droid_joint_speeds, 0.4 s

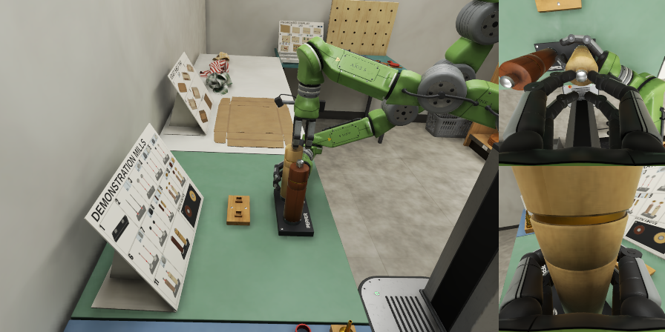R joints 5 12 25 29 116 -78 -1, 631 -17 900, 48 87 -11, 88 -48 0, 24, tips 18 -20 146, 18 20 147, -18 20 147, -18 -20 147. L joints -26 33 54 15 46 -128 155, 592 -56 1026, 0 0 -100, -11 -99 0, 16, tips 18 15 146, 18 -17 146, -18 -12 145, -18 12 145. Torso joints 776. Base. Camera 787 821 1480, -4 -85 -52, -100 2 5

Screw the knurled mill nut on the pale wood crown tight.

[0.00, 0.00, 0.00, 0.00, 0.00, 0.00, 0.00, 0.81, 0.000, 0.000, 0.000, 0.000, 0.000, 0.000, 0.000, 0.000, 0.000, 0.000, 0.000, 0.000, 0.01, 0.00, -0.04, 0.06, 0.03, -0.05, -0.39, 1.00, 0.001, -0.006, -0.002, 0.000, 0.011, -0.005, 0.000, 0.010, -0.004, 0.000, -0.009, -0.004, 0.000, 0.000, 0.000, 0.000]
